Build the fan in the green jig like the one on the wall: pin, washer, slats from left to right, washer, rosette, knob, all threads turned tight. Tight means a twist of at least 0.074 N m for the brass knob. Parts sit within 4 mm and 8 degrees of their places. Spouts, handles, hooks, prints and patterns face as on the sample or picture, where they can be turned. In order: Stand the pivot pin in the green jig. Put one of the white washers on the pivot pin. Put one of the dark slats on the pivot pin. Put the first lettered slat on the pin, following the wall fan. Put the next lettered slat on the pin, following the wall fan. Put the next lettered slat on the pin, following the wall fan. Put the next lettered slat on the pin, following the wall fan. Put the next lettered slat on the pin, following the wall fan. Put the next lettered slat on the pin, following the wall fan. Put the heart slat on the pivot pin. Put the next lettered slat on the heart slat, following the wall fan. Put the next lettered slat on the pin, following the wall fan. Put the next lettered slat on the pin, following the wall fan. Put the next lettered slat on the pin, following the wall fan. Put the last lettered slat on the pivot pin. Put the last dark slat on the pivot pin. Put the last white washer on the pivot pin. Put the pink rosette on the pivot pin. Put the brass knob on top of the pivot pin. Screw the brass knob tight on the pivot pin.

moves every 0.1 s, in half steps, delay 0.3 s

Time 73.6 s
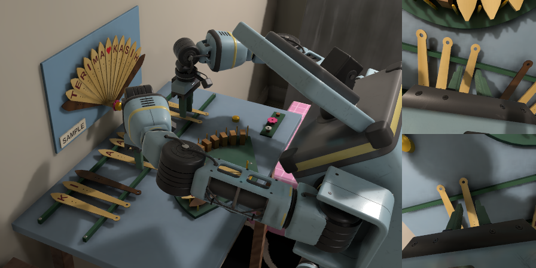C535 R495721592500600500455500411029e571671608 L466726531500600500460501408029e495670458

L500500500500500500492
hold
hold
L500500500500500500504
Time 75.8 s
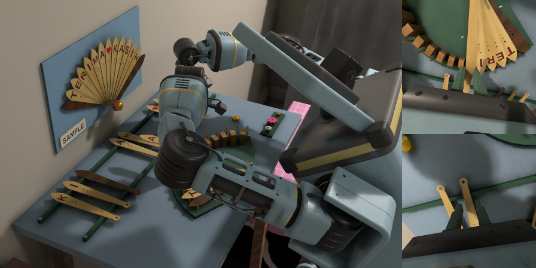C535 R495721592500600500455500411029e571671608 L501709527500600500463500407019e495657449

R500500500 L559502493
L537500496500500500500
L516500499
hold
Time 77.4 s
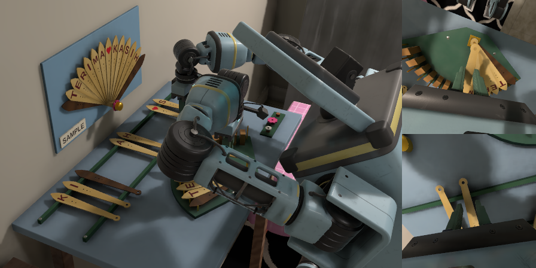C535 R495723592500600500455500411029e571672608 L526710523500600500465500406019e497653451

L500540500
R500502500500500500493 L500534500e497512503
L500522500e498506501
Le500500500
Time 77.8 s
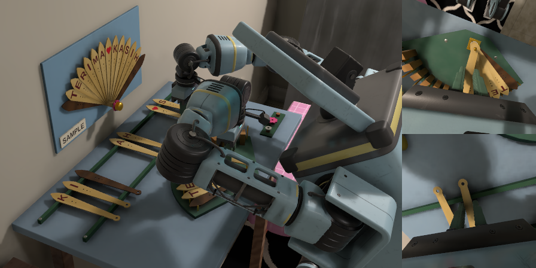C535 R495725592500600500455500411019e571674608 L527715523500600500465500406019e496656451

hold
hold
R499490498 L500500500500500500511
R501474496
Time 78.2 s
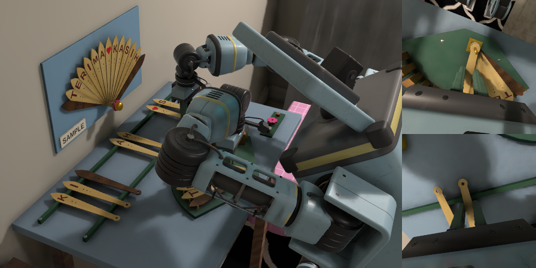C535 R495725592500600500455500411018e571674608 L527720523500600500465500406019e496658452

R504448488
R512430473 L500498500
R522432448 L498488501
R534450425502502499500 L494474496
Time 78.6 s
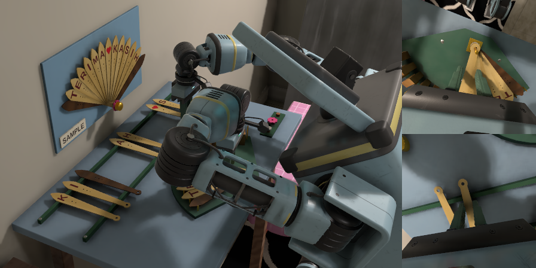C535 R495723592500600500455500411018e571672608 L527720523500600500465500406030e496658452

R539472411e506476498 L480458484e503492490
R543488403500502500500e503482497 L461446471500502500500e498480456
R542498401e496488493 L438456456e494482434
R542500401497502499500e489488487 L422474444
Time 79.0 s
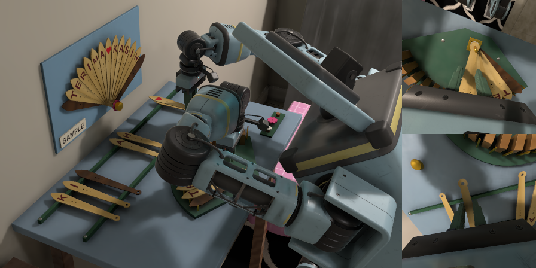C535 R500710581500600500454500411018e572666607 L526718522500600500465500406030e496657451

R542502401497502499500 L415490436500502500500
R542500399500502500500 L412498435
R542500401500504500500 L413500437500502500500
R543500403 L411500437500504500500
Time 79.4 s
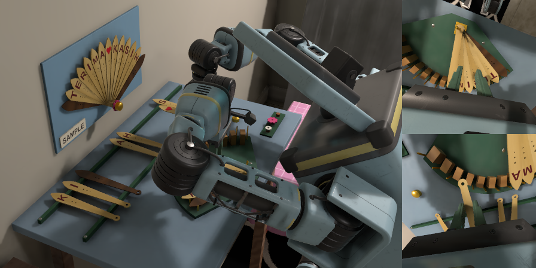C535 R509709561500600501453500412018e571663606 L514709514500600500464500407030e495654438

R539500411 L412500439e503514442
R534500421498502501500 L410502442499502503500e506508449
R525500443 L408500447499502503500
R516498465 L404500454
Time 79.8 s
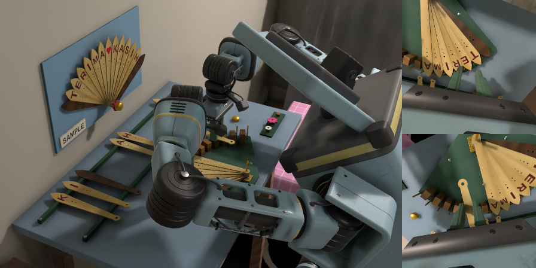C535 R519709539500600501451500413018e566660600 L495708500501600501462501407030e494659422

R507500483499500498500 L399502465500504500500
L397502472
L397514478501504502500
L401528483e492510526
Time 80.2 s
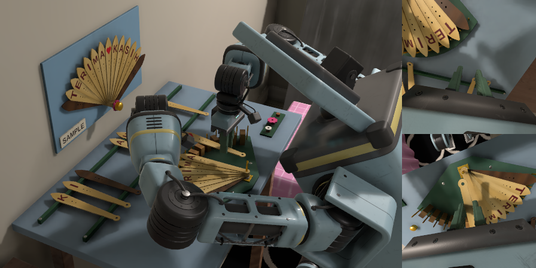C535 R525709526500600500450500413018e562659594 L475708488501600500461501408030e494662413

L416544489498502501500
L432552492499502503500
L456546496
L474530498501502502500
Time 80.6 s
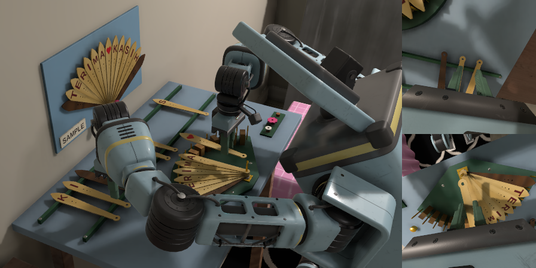C535 R525709526500600500450500413018e562659594 L454711482501600501458501409030e493665416

L490514501
hold
hold
hold
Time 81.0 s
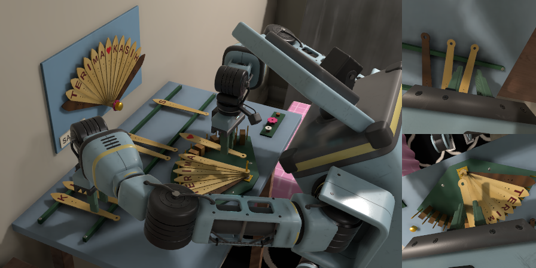C535 R525709526500600500450500413018e562659594 L443720481501600500457500410030e491669420

hold
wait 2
R508502497 L500504500
R513506494 L500510500
R514510491500502500500 L500518500
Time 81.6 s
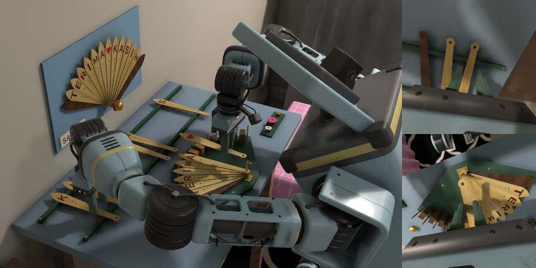C535 R525709526500600500450500413018e562659594 L443721481500600500457500410030e491670420

R512512492 L500522500
R509516495e500500500 L500520500
R504522499 L500512500500498500485
R500530500
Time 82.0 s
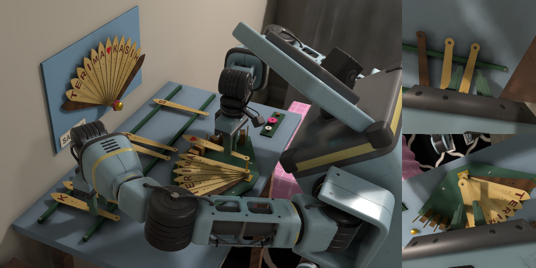C535 R527710524500600500450500414018e562659594 L443724481500600500457500410030e491671420

R500538500 L500502500500500500500
R500532500 L500502500500500500493
R500520500 L500502500500500500493
R500510500
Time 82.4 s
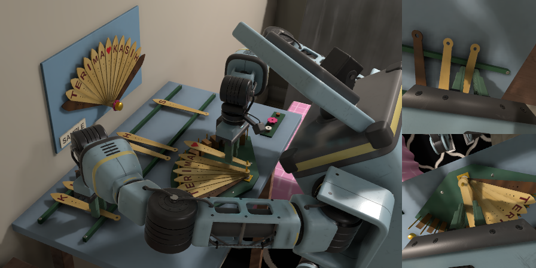C535 R528716524500600500450500414018e561660594 L443726481500600500457500410019e491672420

hold
hold
hold
hold
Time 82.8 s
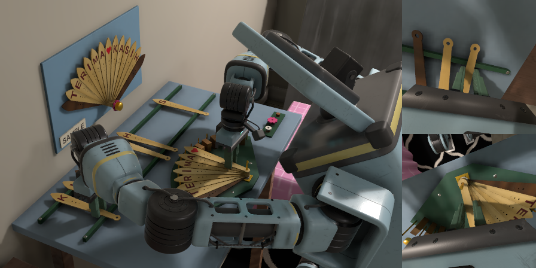C535 R528720524500600500450500414018e561663594 L443726481500600500457500410019e491672420

R498500501500500500511 L500490500
L503474501
R500500500 L511446507500502500500
R502498499e500502500 L526430514500504500500e505464502
R501486502e504490499 L550434529500504500500e506462500
R498474507 L574448543500506500500e505472502
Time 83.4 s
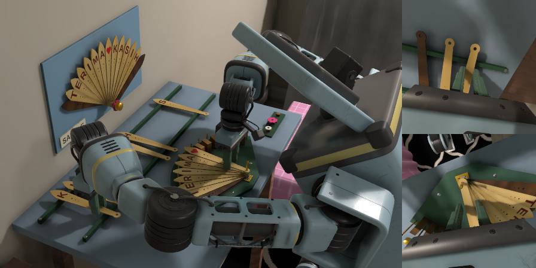C535 R528720524500600500450500414029e561663594 L443722481500600500457500410019e491671420

R491458524 L588472548499508498500e504480505
R485448548500498500500 L592488553499508498500
R475458574 L595500554499508498500
R470478593500498500500 L593500555500508500500
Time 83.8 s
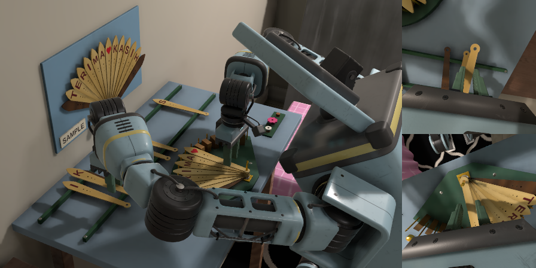C535 R528716525500600500450500414029e561662594 L455709488500600500454500411019e492664420

R467492602500496500500 L595500554502508499500
R465498603e537510540 L594500552502508499500e501488534
R467500600500496500500e534508533 L594500552499510498500e502482544
R467500602e529508528 L592500553499510498500e504484549
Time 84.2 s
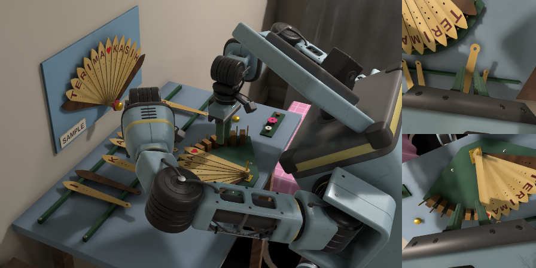C535 R522708542500600500451500413029e568660602 L475709500500600500448500414019e493662424

R466502605502496499500 L594502552500508500500e505486551
R465500603 L595500554502508499500
R467500600501496502500 L592498553502508499500
R467506602 L592500553499508498500
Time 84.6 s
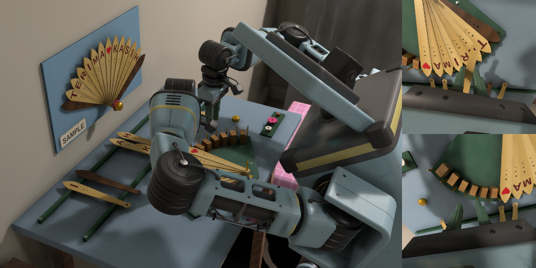C535 R514708564500600499453500411029e575663609 L496709511500600500443500418019e493659432

R467516600500498500500 L587500551499508498500
R468530593502496499500 L576500544500508500500e518488559
R473544581 L555500530e516486541
R477550563 L534500518500502500500
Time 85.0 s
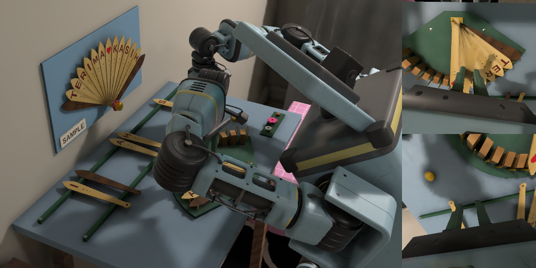C535 R507709586500600499456499410029e578665613 L516709523500600500438500422019e495657446

R484542541 L516500509
R491530522
R495514510
R499504503
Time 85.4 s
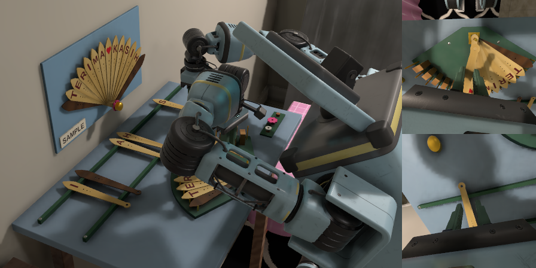C535 R501718602501600500457500410029e577670613 L526709529500600500436500423019e498654456

hold
hold
hold
hold
hold
